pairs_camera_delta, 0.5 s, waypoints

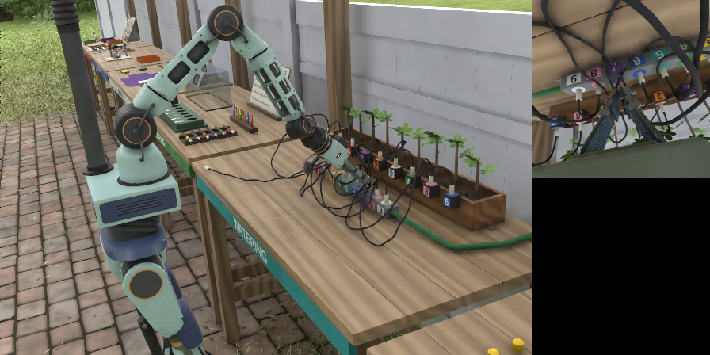R 296 1 1712, 71 51 49, -38 -31 87, 10. Base. Camera 1595, -9 -93 -36

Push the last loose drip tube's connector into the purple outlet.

position x=+1 y=+20 z=+6 rotation rx=+0.3 ry=-0.4 rz=+1.0 grip=-10
